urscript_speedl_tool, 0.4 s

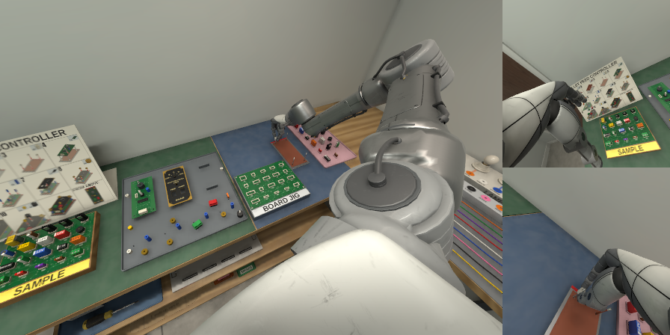R 125 585 721, -2 100 4, -48 -4 87, 2, tips 16 37 135, 17 60 136, 7 49 69, -11 45 62. L -600 219 109, 0 100 0, 63 0 -77, 104, tips 9 10 133, 25 -112 135, 6 -113 135, -11 -113 131. Base. Head -39 48. Camera 637, 0 75 66, 100 0 0

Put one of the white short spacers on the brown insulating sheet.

speedl(in_tool([-0.002, -0.002, 0.053, 0.00, 0.00, 0.00]), a=5) # right
rq_move(255) # right
set_thumb([0.000, 0.000, 0.000]) # right
set_index([0.000, 0.000, 0.000]) # right
set_middle([0.000, 0.000, 0.000]) # right
set_ring([0.000, 0.000, 0.000]) # right
speedl(in_tool([0.001, 0.000, 0.000, 0.00, 0.00, 0.00]), a=5) # left
rq_move(0) # left
set_thumb([0.000, 0.000, 0.000]) # left
set_index([0.000, 0.000, 0.000]) # left
set_middle([0.000, 0.000, 0.000]) # left
set_ring([0.000, 0.000, 0.000]) # left
set_base([0.000, 0.000, 0.000])
set_head([0.00, 0.00])
